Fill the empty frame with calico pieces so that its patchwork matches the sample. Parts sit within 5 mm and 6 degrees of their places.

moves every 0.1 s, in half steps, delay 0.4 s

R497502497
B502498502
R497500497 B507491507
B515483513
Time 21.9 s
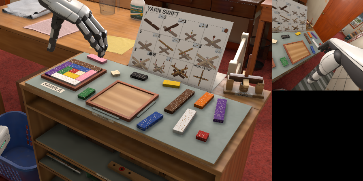C532 R456606486500600500600500494136t521485675i530648677m506649678r482650673l460647646e322574468

B523474519
B530467525
B534462530
B539457535
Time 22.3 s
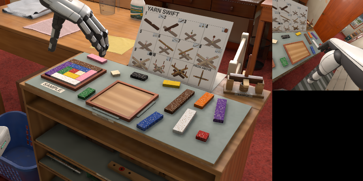C532 R458605486500600500600500496136t521484675i530648677m506649678r482650673l460647646e323574467

B542453537
B544452538
B544452538
B542454537
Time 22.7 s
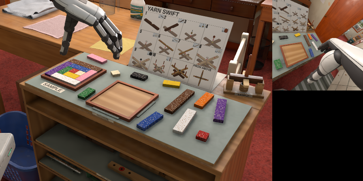C532 R469606481500600500600500504136t521484675i530648677m506649678r482650673l460647646e335574453

B539456535
B536460532
B531466527
B525472522
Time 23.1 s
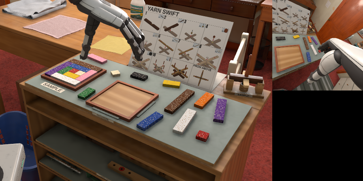C532 R486606477500600500599500515136t521484675i530648677m506649678r482650673l460647646e356574433

B518479517
B510488509
hold
hold
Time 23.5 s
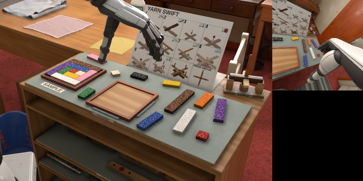C532 R499606475500600500597500525136t521484675i530648677m506649678r482650673l460647646e374574418

B500500500
Ri499500500m500496500
Ri497500500m500472496r500482502l500495503
Ri494500500m501433475r500445491l503462510
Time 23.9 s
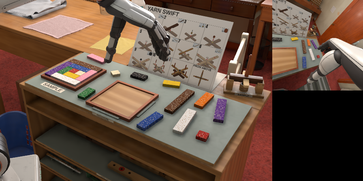C532 R502605474500600500596500527136t521484675i530648677m506649678r482650673l460647646e381574414

Ri493500499m502422441r502414454l509421491
Rm503447436r504429429l510416450
Rm502480456r502468438l506450434
Rr501494470l501488450
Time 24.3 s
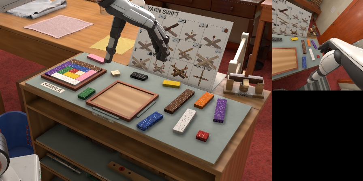C532 R503606474500600500596500527134t521485675i528648677m506630676r482639674l460644648e381574414

Rm500499495r501500493l500501483
Rt500501500i500501500r501500494l501502493
R501504498t500506501i500495500l501501497
R503508497t500511501i500490500
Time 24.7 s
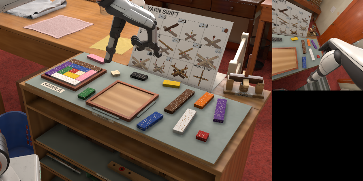C532 R503605474500600500596500527097t521484675i522643678m509562609r485557602l470553597e381574414

R510514497500502500500t500515501i500488500
R515520496500506500500t499513501i499489500
R522530498500508500500t499512500i499488500
R529536499500510500500t500512500i500489500
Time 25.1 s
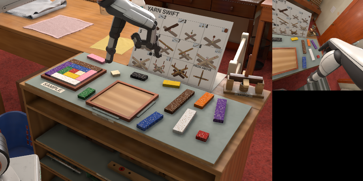C532 R503606474500600500596500527091t522488676i522640678m508562606r486557595l470555585e381574414

R533540500501512498500t500510500i500489500
R537544499501514498500t500511500i500489496
R537546499499516498500t500510499i500489490
R539546500499518498500t500509496i501488482
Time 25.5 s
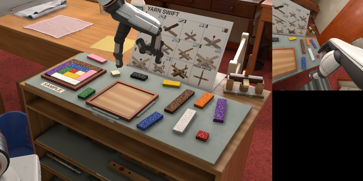C532 R507611475500600500597500522066t521505677i521624678m508562606r486557595l470555585e383574415

R537546501499520498500t500508491i502489483
R537546501499520498500t501509483i501497491
R537546501501520498500i501497496
R537544501501520498500t501504490
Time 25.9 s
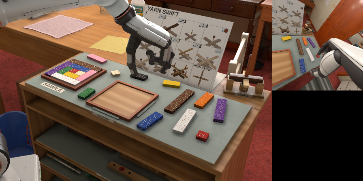C532 R516620475500600500599500511045t521519676i522608671m508562606r486557595l470555585e388573417

R537544499499522498500t501505494
R537544499499522498500t501504496
R537546501499522498500t500503499
R537544501499520496500t500502502i501495498m500500498r500500498l500500499
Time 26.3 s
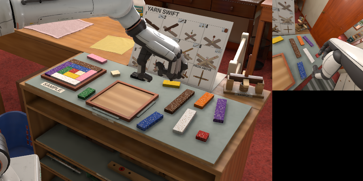C532 R525631476501600501600499495030t522529660i523600657m508562606r486557595l470555585e396573421

R537544501499520496500t500501500i500499500m500500499r500500499l500501500
R537546501499520498500t500502499i500497499m500500499r500500499l500500499
R535546501499518498500t500500498i499503501m500500501l500500501
R535546501499516498500i500502500
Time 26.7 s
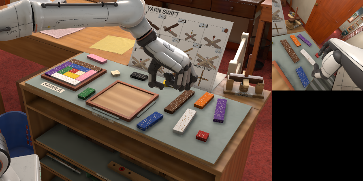C532 R533640477501600500598499479026t523533656i524599657m508562606r486557595l470555585e405574425

R535546499499516498500
R535548499499516498500
R529546501499512498500
R523540500499510498500
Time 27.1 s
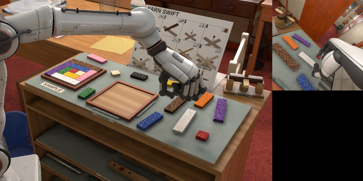C532 R542650478502600499594498465023t523535655i524598656m509561605r486557593l470555584e414576431

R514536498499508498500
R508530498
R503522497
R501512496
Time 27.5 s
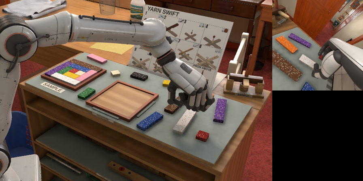C532 R549660478502600499589497455025t523534655i524599656m509561605r486557593l469556585e424579436

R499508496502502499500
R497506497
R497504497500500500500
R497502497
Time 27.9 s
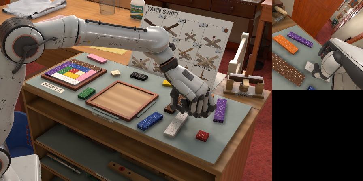C532 R551666479503600498588497453025t523534655i524599656m509561605r486557593l469555585e427581438

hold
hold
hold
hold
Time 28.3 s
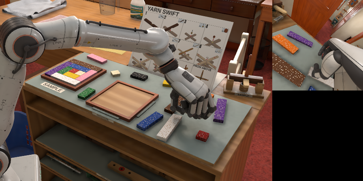C532 R551667479503600499588497452025t523534655i524599656m509561605r486557593l469555585e428581438

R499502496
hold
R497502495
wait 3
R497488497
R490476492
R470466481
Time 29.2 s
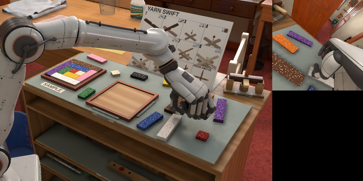C532 R551667478503600499588497452025t523534655i524599656m509561605r486557593l469555585e427581438

R449468470
R434486462500498500500
R434508462
R456526472
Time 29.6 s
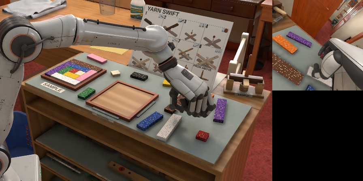C532 R550664477503600499588497452025t523534655i524599656m509561605r486557593l470556585e426581437

R482530486
R495524495
R497512497
R497506497
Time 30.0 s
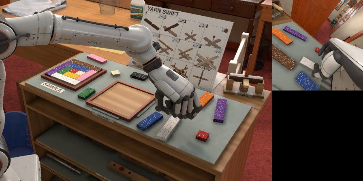C532 R537662470503600499588496453025t523534655i524599656m509561605r486557593l469555585e414576430

hold
R499502498
hold
hold
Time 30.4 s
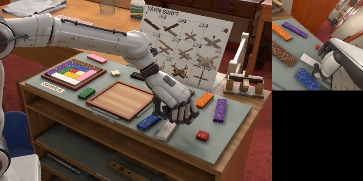C532 R535666470503600499588497453025t523534655i524599656m509561605r486557593l470556585e412575430

hold
R499504496
R501508498
R501510498502500499500
R501510498
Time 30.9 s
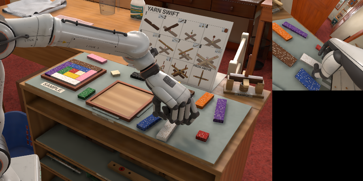C532 R535667470502600499588497453025t523534655i524599656m509561605r486557593l470556585e413575430

R499510498
R499510498
R497510497
R497510497
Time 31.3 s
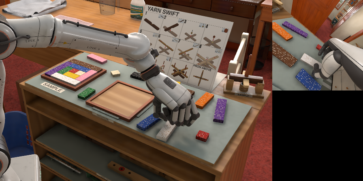C532 R536668470503600499588497453025t523534655i524599656m509561605r486557593l470556585e413575430

R499510496
R499510498
R499510498
R497500497t501500500
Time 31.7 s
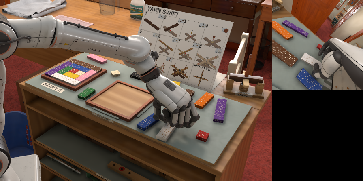C532 R536670470503600499588497453025t523534655i524599656m509561605r486557593l470556585e414576431

hold
hold
hold
hold
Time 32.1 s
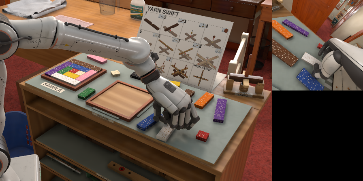C532 R536671470503600499588497453024t523535654i524599656m509561605r486557593l470556585e414576431

hold
R494500500
R488498503
R488500503
R490506501498498501500
R493510498
R497510497500500500500
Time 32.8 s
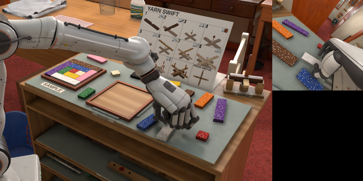C532 R536671470503600499588497453025t524534655i524599656m509561605r486557593l470556585e414576431

R499508498
hold
hold
hold
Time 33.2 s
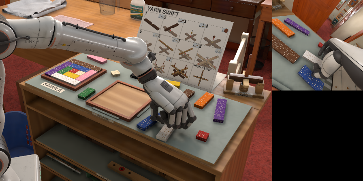C532 R534672471502600498589497454025t524534655i524599656m509561605r486557593l470556585e413575431

Rt500506500i500495500
Rt501512500i501489500
Ri501489500
Rt500500499i500500499m500500499l501500499
Rt500501498i500499498m500500497r500500497l501500497
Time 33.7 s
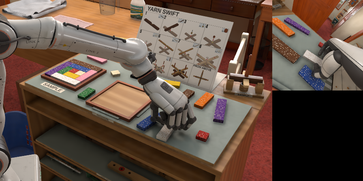C532 R534673471502600499588497453025t524534655i524599656m509561605r486557593l470556585e413576431

Rm500500496r500500496l501500496
Rt501503499i501497499m500500495r500500496
Rt501504499m500500495r500500496l500500496
Ri501496499m500500495r500500496
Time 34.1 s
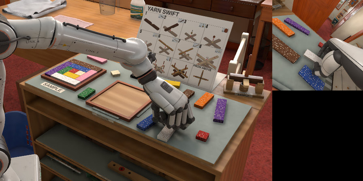C532 R534673471502600499588497453015t524541655i524592656m509561605r486557593l470556584e413576431

Rt500505499i500495499m500500496r499501496l501501497
Rm500500496r499501497l501501497
R497494497t501506498i501494498m500501496r500501497l501501497
R497482497t501508498i501493498m500501496r500501497l500501497
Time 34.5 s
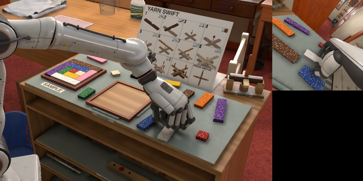C532 R534673471502600499588497453014t524541654i525592655m509561598r486557588l470556580e414576431

R488464503502492499500r500501497l500501497
R470448512500476500500m500501497r499501497
R448448524500458500500r499502498l500501498
R433464534500442500500
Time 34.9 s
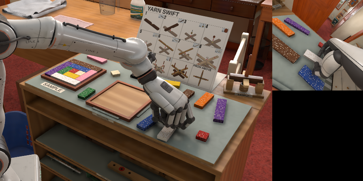C532 R534672471502600498588497453014t524541654i525592656m509562593r486558584l470557576e413576431

R427484538502436499500
R427494536502434501500m500501499r500502499l500501499
R430500533502434501500
R440502530502440501500
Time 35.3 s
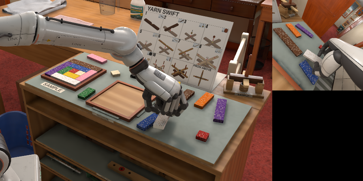C532 R526662475503600499597497475015t524542655i524592657m509563590r486559581l469558573e404574426

R445502527503446503500
R443500527503448503500
R442500530505448503500
R438502533505446503500
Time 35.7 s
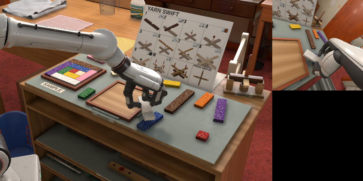C532 R510660484504600499597496524015t524542655i524592657m509564589r486561580l469559572e389573417

R427504538503442503500
R431508535503450503500
R447514526505466503500
R467518515505482503500
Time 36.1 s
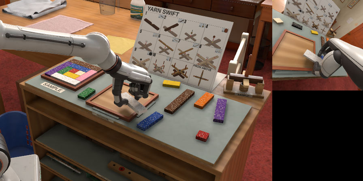C532 R498660491504600501580497560015t524542655i524592657m509564589r486561580l469560572e383574414

R485514504503494503500
R495510497
R499508496
hold
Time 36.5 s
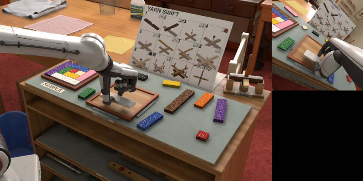C532 R485662498503600502557496582015t524542655i524592657m509564589r486561580l469560572e381574412

hold
hold
hold
R498506492501496504500
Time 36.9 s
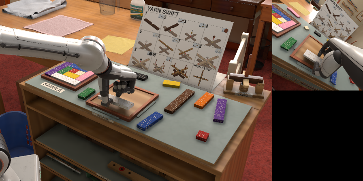C532 R484664498502600503556497583015t524542655i524592657m509564589r486561580l469560572e381574412

R497512488504494507500
R497520490503496505500
R498524494
R499520496
R498516494
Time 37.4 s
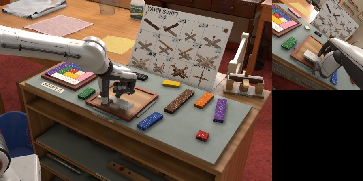C532 R484665498500600503554497584015t524542655i524592657m509564589r486561580l469560572e381574413

R501510487
R502504483
R500502485
hold
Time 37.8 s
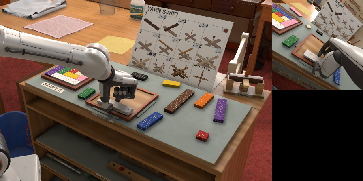C532 R484669497498600504554497584015t524542655i524592657m509564589r486561580l469560572e383574414

hold
hold
Rt499506497i501491496
hold
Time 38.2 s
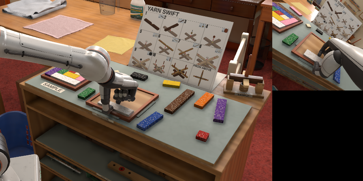C532 R484670495498600505554497584015t525543655i524593657m509564589r486561580l469560572e383574414

hold
R499502496t500503499i501495498
R499500496t500500501i500499500
R499488496t500499500i500501500
R496474501t500498500i500502500
R490462525t500496500i500504500m500499502r500499501l500499501
R483460554500502500500t499494500i499504500m500499508r500497504l501498505
R477470578m500497511r500496506l501498504
R472486590502502499500m500498511r500498508l501498508
R469496595503504497500t500498500m500500508l501499505
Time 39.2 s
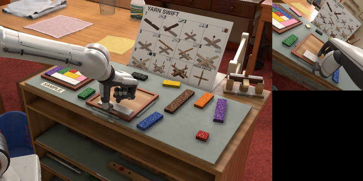C532 R484667496498600504554497584016t524542655i524594657m509564589r486561580l469560572e382574414

R470498597503504497500m500501505r500500504l500500504
R470500599503504497500r500500503l500500502
R470502597503504497500m500500502r500500503l500500502
R470500597503504497500r500500503l501500502
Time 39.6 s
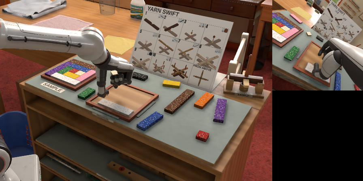C532 R480661512499600504555497584022t523536655i524598657m509561600r486557586l469557577e386574413

R472500596505504497500r500500503l501500502
R472502596505504497500
R470502597503504497500l501499501
R470500599503504497500
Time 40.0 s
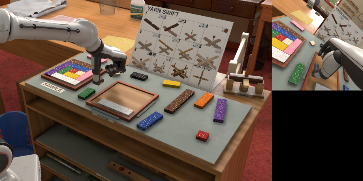C532 R473661534500600504557496582024t523535655i524598657m509562605r486557591l469556582e394573419

R471500594503504497500
R472500596505504497500
R470502597
R470502597503504497500
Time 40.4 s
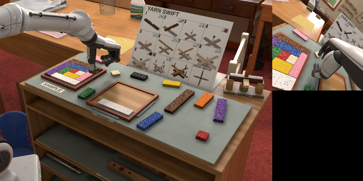C532 R467661557503600505560494580024t524535655i524598657m509562605r486557594l470556584e401574431

R472506596
R474512590503502497500
R476520581
R483528554504502499500
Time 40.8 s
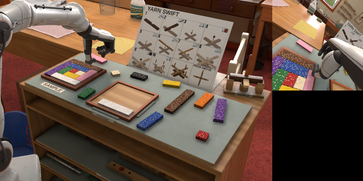C532 R461660579504600507562492578024t524535655i524598657m509562605r486557594l470556584e404578447

R492532525
R497526505
R499514498
R501506496
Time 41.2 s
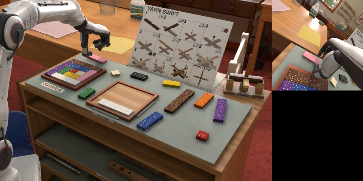C532 R455663600506600507563491577024t524535655i524598657m509562605r486557594l470556584e406585464

hold
R499502496
hold
hold
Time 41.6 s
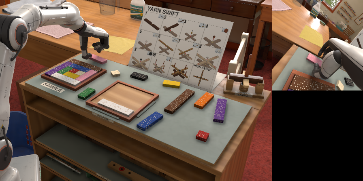C532 R454668604506600508564490576024t524535655i524598657m509562605r486557594l470556584e406588468

hold
R501514496
R503528495499500498500
R501526496
R499512496500500500500
